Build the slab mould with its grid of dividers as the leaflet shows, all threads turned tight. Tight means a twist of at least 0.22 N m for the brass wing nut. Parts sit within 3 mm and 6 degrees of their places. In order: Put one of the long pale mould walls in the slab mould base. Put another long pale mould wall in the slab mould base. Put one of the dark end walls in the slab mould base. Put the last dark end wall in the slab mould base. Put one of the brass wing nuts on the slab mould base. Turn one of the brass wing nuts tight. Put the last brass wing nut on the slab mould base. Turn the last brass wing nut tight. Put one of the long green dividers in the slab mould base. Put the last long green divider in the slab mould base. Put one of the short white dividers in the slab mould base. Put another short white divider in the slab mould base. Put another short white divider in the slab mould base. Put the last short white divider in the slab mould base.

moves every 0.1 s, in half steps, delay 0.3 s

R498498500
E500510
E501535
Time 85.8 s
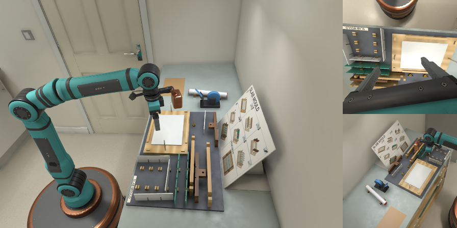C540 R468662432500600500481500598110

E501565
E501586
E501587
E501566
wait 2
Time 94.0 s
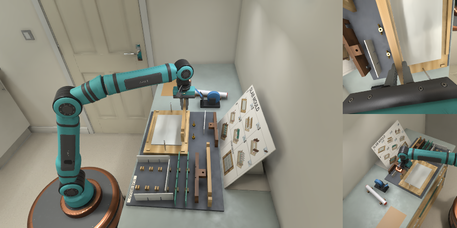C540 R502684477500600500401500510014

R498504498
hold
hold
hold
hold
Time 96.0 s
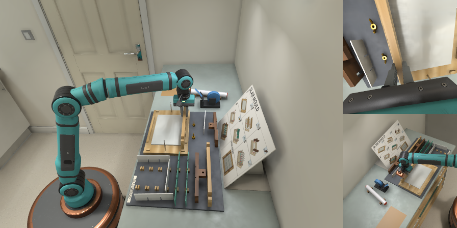C540 R502694477500600500400500510014

hold
R500500498
R498502500
R498506500
R496506500
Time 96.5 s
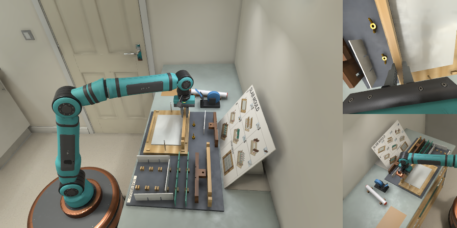C540 R502695477500600500400500510014

hold
hold
R498498498
hold
hold
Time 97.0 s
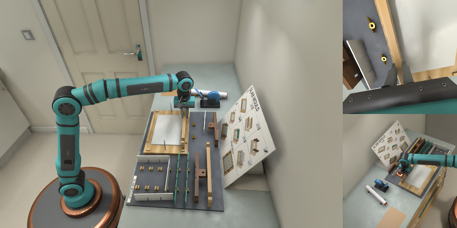C540 R502697477500600500400500510014

R498498498500500500510
R498498498500500500509
hold
R498498500
hold
hold
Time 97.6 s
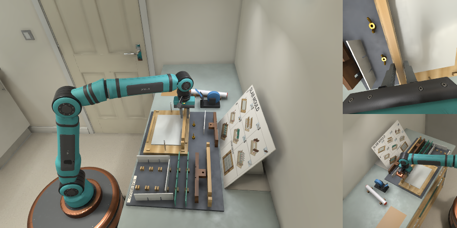C540 R502697477500600500400500510023

hold
R498482498500500500503
R500462496
R501438488
R507426473
R516438440
R527460409
R535482388
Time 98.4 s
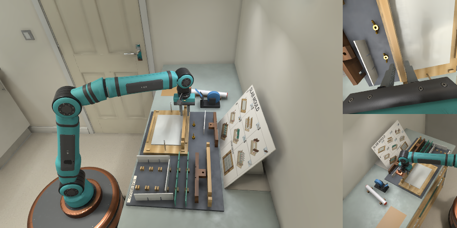C540 R502690476500600500400500510026

R538492380
R536496378
R536496378
R536496380
R538498380
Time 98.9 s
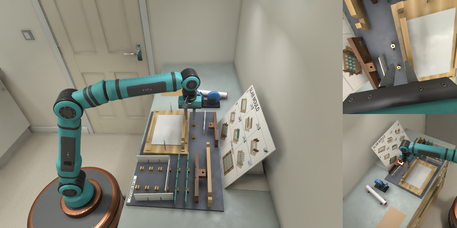C540 R510683453499600500400499510026

R538498380
R536498380
R536500380
R535504384
R532514396
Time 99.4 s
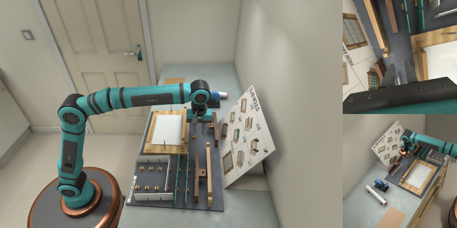C540 R519683426500600500400500510026

R526526415
R515532448
R506532477
R498520496
R496508500
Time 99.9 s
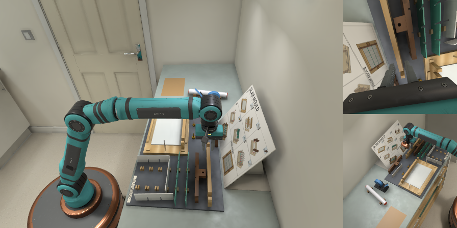C540 R526688405499600500400499510026

R498500500500502498500
hold
hold
R496510502
R496524504
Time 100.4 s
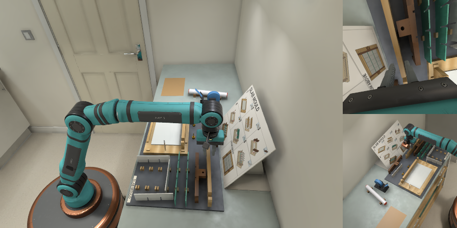C540 R526691404500600500401500511026

R496538504
R498540502
R498538502
R498532502
R498518502
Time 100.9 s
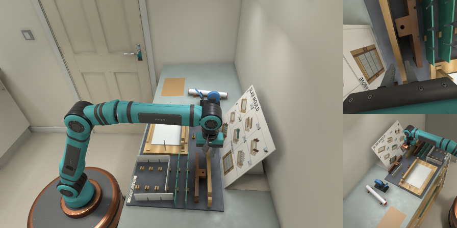C540 R526696404500600500401500511026

hold
hold
hold
hold
hold
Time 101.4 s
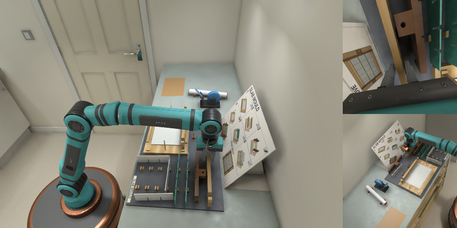C540 R526701404500600500401500511026

R498498504
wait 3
R496496500500500500474
hold
hold
R498496502
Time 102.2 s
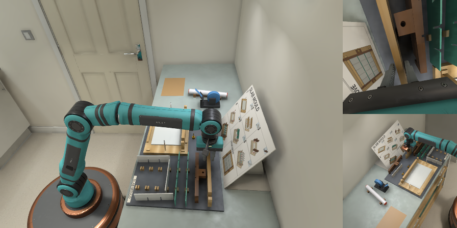C540 R526701405500600500401500511025

R498494502
R498478502
R498458502
R496430500
R496408502
R489392509
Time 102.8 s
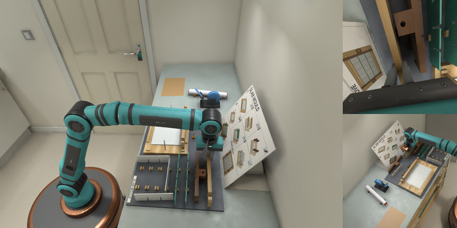C540 R526699405500600500401500511014

R480390522
R457410547
R435436571
R419464589
R412482596
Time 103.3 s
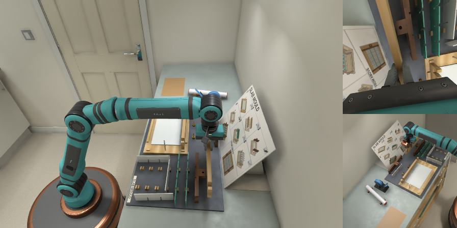C540 R524680407500600500401500511014

R412494598
R412498598
R412496598
R410496600
R410496598
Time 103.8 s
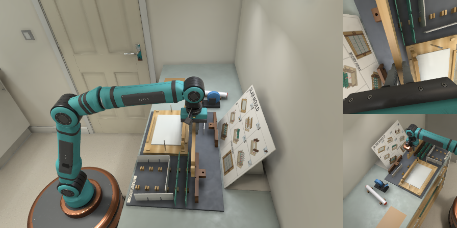C540 R507674426500600500401500511014

R412496598
R412496598
R412496598500498500500
R412496596
R412498596
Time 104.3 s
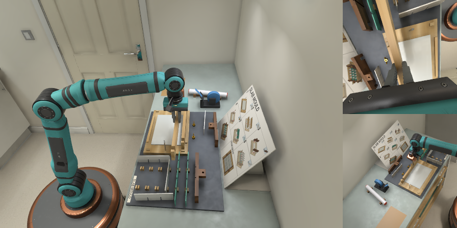C540 R488674448500600500401500511014

R411498597
R413504595
R422524586
R435544573
R456564547
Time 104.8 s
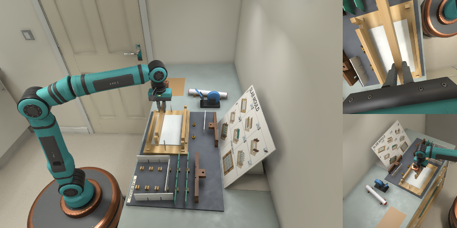C540 R469674469501600500401501510014

R478570522
R492564505
R498548498
R498526498
hold
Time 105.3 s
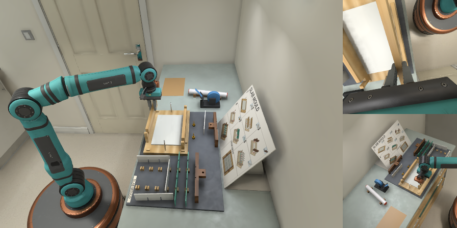C540 R458686481500600500400500510014

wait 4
R500498498
R500498496
hold
hold
hold
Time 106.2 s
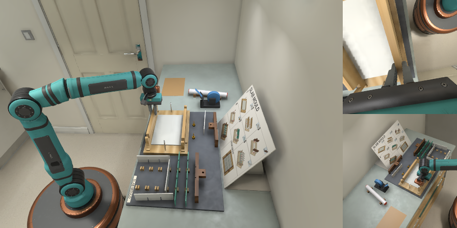C540 R458691481500600500400500510014

R498502498
R500508498
R500512498
R500514498
R498512498
R498508498
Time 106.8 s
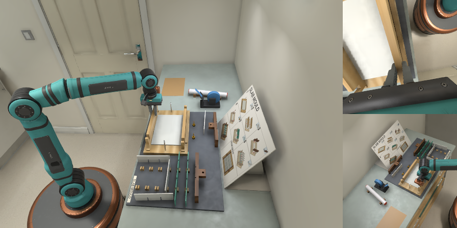C540 R459692481500600500400500510014

hold
R496500500
R494498501
R494498501
R496500498
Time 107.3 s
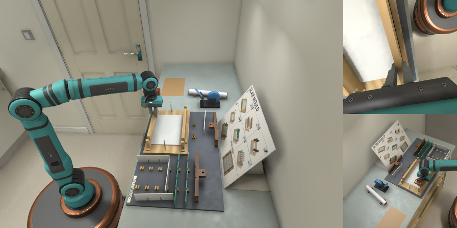C540 R459695481500600500400500510014

R496502498
R498506498
R498506498
R498504498
hold
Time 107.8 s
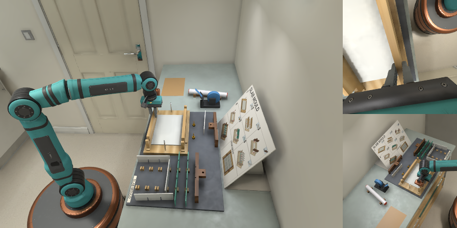C540 R458695481501600500400501510014

R498498500
hold
hold
R498498500500500500510
R498498500500500500509
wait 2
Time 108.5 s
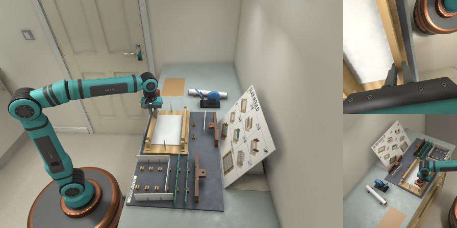C540 R458697481500600500400500510014

hold
hold
R498480498500500500531
R502460498
R516436494
R535426488
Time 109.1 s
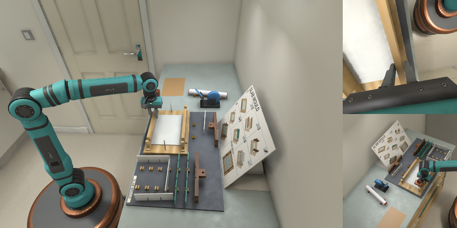C540 R458696481500600500400500510024

R570440479
R600464470
R621486464
R627496461
R629498461
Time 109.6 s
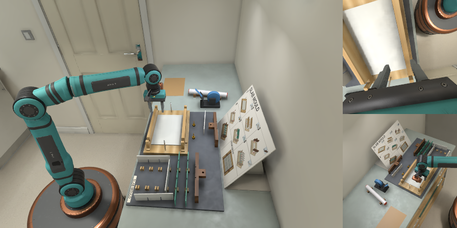C540 R469684478500600500400500510054

R627498461
R627498461
R627498461
R627498463
R627498461
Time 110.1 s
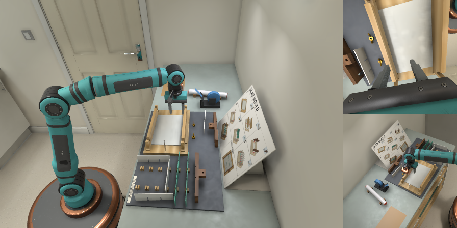C540 R497683470500600500401500510054

R627500463500502500500
R625504461
R613514466
R595526472
R561532483
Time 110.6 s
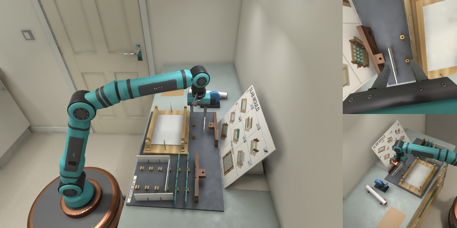C540 R526683462499600500401499511054

R529534493
R506522497
hold
hold
hold
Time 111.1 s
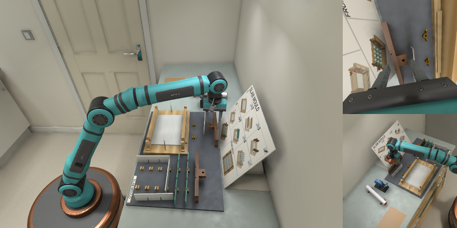C540 R539690458499600500401499511054

hold
hold
R498498502
R496498502
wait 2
R498496500
hold
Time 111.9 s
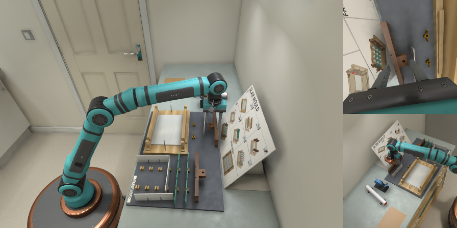C540 R539691458500600500401500511054

hold
R498508500
R498520500
R498530500
R498534500
R496530500
R496524500
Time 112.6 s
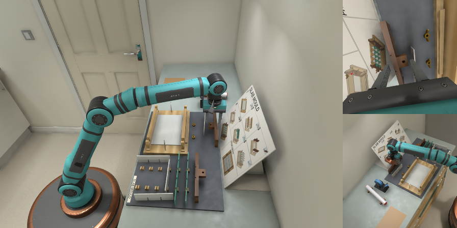C540 R539693458500600500401500511054

R498514500
hold
hold
hold
hold
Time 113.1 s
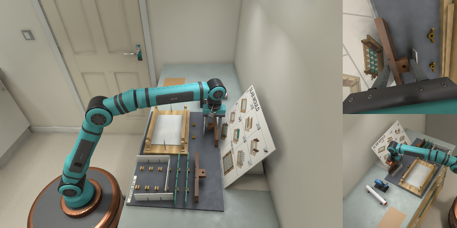C540 R539699458500600500401500511054

R498496500500500500460
R498496500500500500460
R498496500500500500460
R498498500500500498490
R498488500500500498490
R498470500500500500490
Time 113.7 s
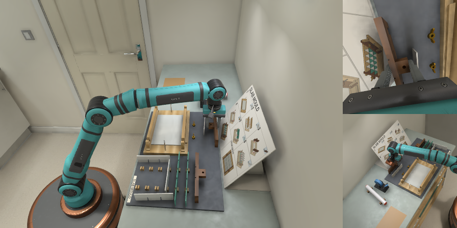C540 R539699458500600500401500511045

R498444500
R496418500
R492396503500502500500
R487382507500508498500
R476396517500518500500
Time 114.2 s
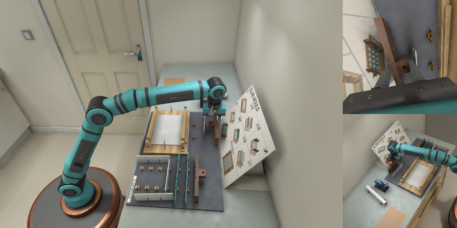C540 R539693458500600500401500511045

R461426527500530500500
R449458536500540500500
R441480541500544500500
R439490542500544500500
R441496542500544500500
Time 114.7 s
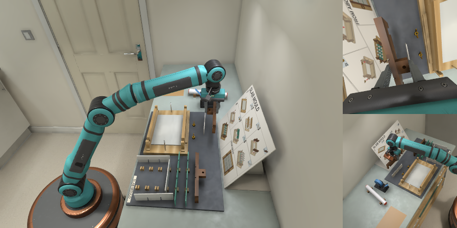C540 R534673461500600500403500523045

R442498542500544500500
R440498542500546500500
R440496541500546500500
R441496541500546500500
R442496540500544500500
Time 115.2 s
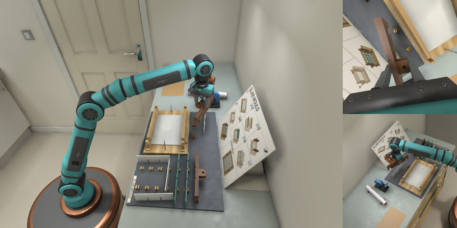C540 R522672470500600500416500555045

R441496542500544500500
R441496541500544500500
R440496542501546498500
R441498542501544498500
R441496540500544500500
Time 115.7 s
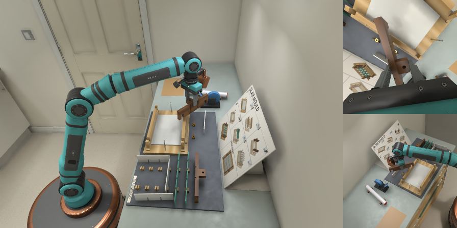C540 R509672479500600500440500580045

R442496540500544500500
R442496540500546500500
R441498541500546500500
R442498540500546500500
R444502538500542500500
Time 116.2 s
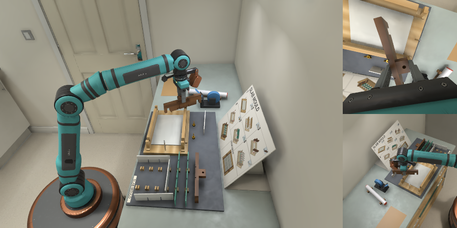C540 R497672489500600500471500596045

R447510536500538500500
R458520528500530500500
R472528518500520500500
R486524507500512500500
R492512501
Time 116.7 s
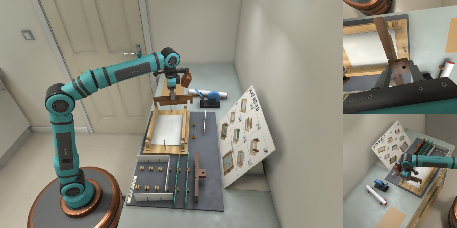C540 R485673497500600500503500600045

hold
hold
hold
hold
hold
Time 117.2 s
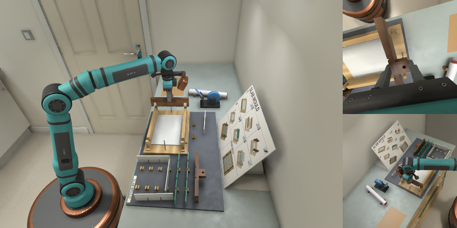C540 R482678499500600500510500599045

hold
R500498496
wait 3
R498500498
R498506500502500500500
R498514500
R498522498
R498530498
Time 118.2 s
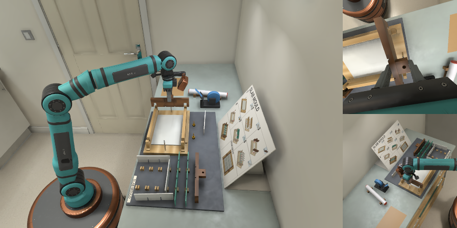C540 R482678499500600500510500599045

R498534498
R498536498
R498536498
R498534500
R498532500
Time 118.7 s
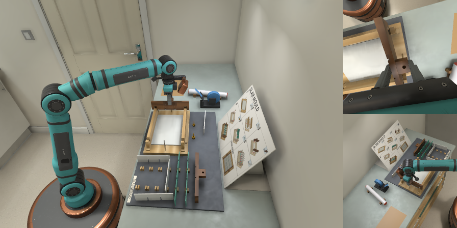C540 R482685499500600500510500599045

R498528500
R498522498
R498518498
R498512498
R498506498
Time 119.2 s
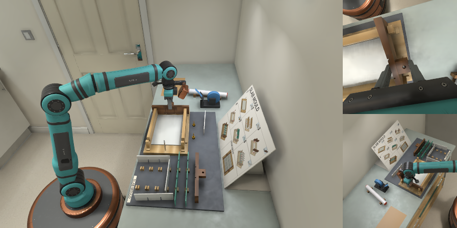C540 R482693499500600500510500600045

hold
hold
R500500498500500500510
R500500498500500500508
hold
hold
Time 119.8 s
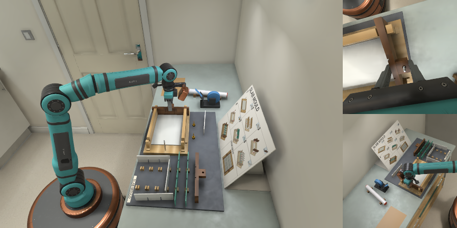C540 R482695499500600500510500599045

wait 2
R498478498500500500504
R500460496
R504440478500492498500
R509436455500482500500
R519450422500470500500
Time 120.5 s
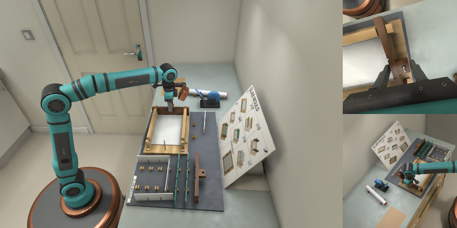C540 R482693499500600500510500599057

R524470400500462500500
R529488386500458500500
R530494383500456500500
R530496381500454500500
R530498382498454500500
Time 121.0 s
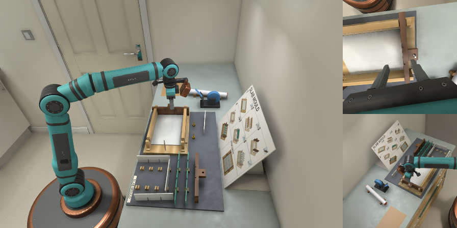C540 R486683486500600500492500600057

R529498381498454499500
R529498383498454499500
R530498382500454500500
R530498383500454500500
R530498383498456499500
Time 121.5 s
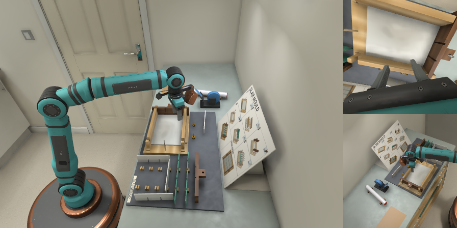C540 R493683460500600500458500591057

R530496384498456499500
R530496383498454499500
R531498384500454500500
R530498383499454499500
R529498384499454498500
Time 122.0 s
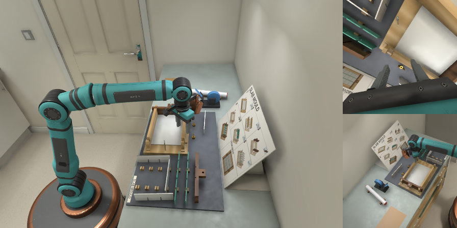C540 R500683434500600500430500571057

R529498384497454500500
R530498384498456501500
R530498383498456501500
R530502387500456500500
R526512398499458498500
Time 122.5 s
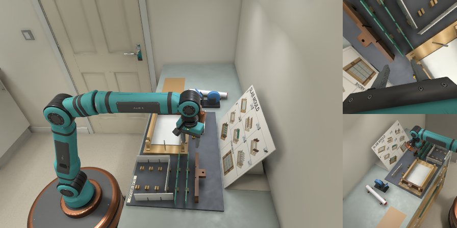C540 R507683408500600500409500542057

R522526413500466500500
R513534444498478500500
R506534473
R499520494
R496508500
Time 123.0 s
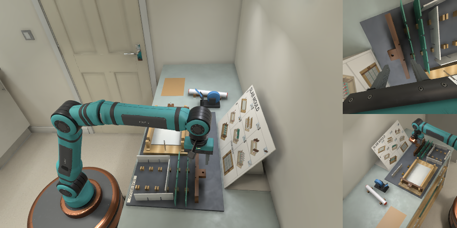C540 R514686385500600501401500513057

hold
R498498502
hold
hold
hold
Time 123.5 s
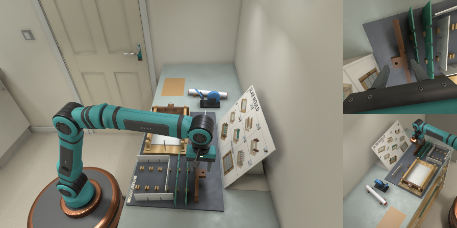C540 R514691383500600500401500511057

R498496504
R497496506
hold
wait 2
R498508500
R500520500
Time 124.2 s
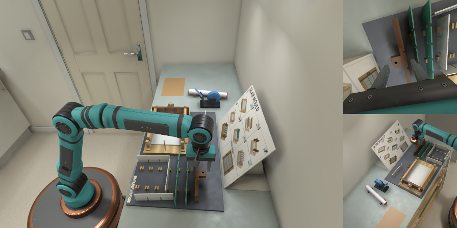C540 R514690384500600500401500511057

R500530500
R498534502
R496530502
R498524502
hold
R498506500
